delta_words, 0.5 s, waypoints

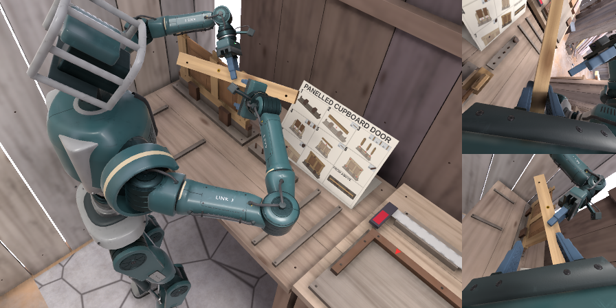R 39 777 932, -30 46 83, 29 -79 54, 67. L 21 808 1063, 22 67 -71, -38 -62 -69, 24. Base. Camera 1170, 1 75 66, 100 -1 0

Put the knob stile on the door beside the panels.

R right 0 tipaway 0 L left 55 up 57 away 115 tipaway 15 cw 8 tipright 10 close 11 B500500500
